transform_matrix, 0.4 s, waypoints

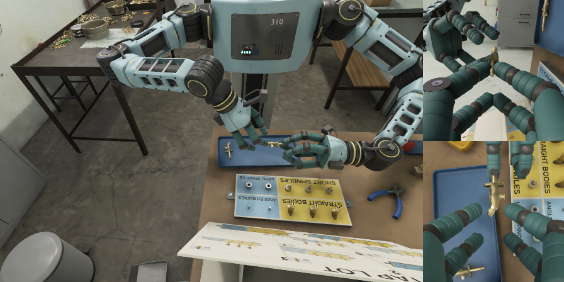R 432 -14 126, 1 57 -82, 100 -2 0, 21, tips 19 -19 131, 19 19 131, -19 19 131, -19 -19 131. L 453 63 110, -1 -100 0, -1 0 -100, 0, tips 19 7 131, 19 -9 132, -19 -6 129, -19 6 129. Base. Camera 845 -66 567, -67 -11 -74, -10 99 -6
right matrix: 0.018 1.000 0.008 0.432 0.823 -0.019 0.567 -0.014 0.568 -0.003 -0.823 0.126; gripper: 0.021; thumb: 0.019 -0.019 0.131; index: 0.019 0.019 0.131; middle: -0.019 0.019 0.131; ring: -0.019 -0.019 0.131
left matrix: -1.000 -0.008 -0.014 0.453 0.014 -0.005 -1.000 0.063 0.008 -1.000 0.005 0.110; gripper: 0.000; thumb: 0.019 0.007 0.131; index: 0.019 -0.009 0.132; middle: -0.019 -0.006 0.129; ring: -0.019 0.006 0.129
base: 0.000 0.000 0.000

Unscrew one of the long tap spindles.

right matrix: 0.022 1.000 0.020 0.433 0.804 -0.029 0.595 0.000 0.595 0.003 -0.804 0.104; index: 0.019 0.019 0.132
left thumb: 0.019 -0.004 0.126; index: 0.019 0.008 0.124; middle: -0.019 0.005 0.124; ring: -0.019 -0.004 0.124
